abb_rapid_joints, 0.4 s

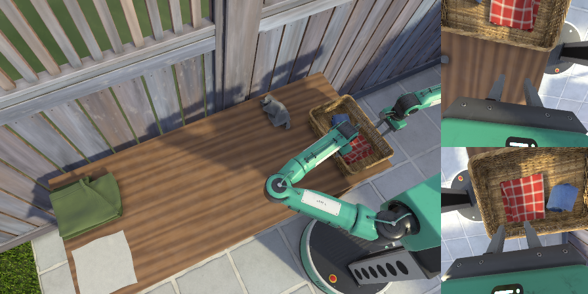R joints 113 44 -111 127 103 -69 -12, 444 -136 1019, -2 15 -99, 100 -1 -2, 39. L joints 88 45 -83 126 94 -88 -9, 450 129 1021, 0 -13 -99, -100 0 0, 39. Torso joints 638. Base. Camera 141 881 2326, 38 -19 -90, -44 -90 1
T_ROB_R: MoveAbsJ [113.1,44.0,-111.2,126.6,103.2,-68.6,-12.1], vmax, fine, tool0;
T_ROB_R: g_MoveTo 38.7;
T_ROB_L: MoveAbsJ [88.5,45.0,-82.9,125.9,93.7,-87.8,-8.8], vmax, fine, tool0;
T_ROB_L: g_MoveTo 38.8;
Set_torso [638.2];
Set_base [0.0,0.0,0.0];

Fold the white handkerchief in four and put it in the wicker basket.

T_ROB_R: MoveAbsJ [113.1,44.0,-111.2,126.7,103.2,-68.7,-12.0], vmax, fine, tool0;
T_ROB_L: MoveAbsJ [88.5,45.0,-82.9,126.0,93.7,-87.8,-8.8], vmax, fine, tool0;
Set_base [0.9,77.6,0.1];
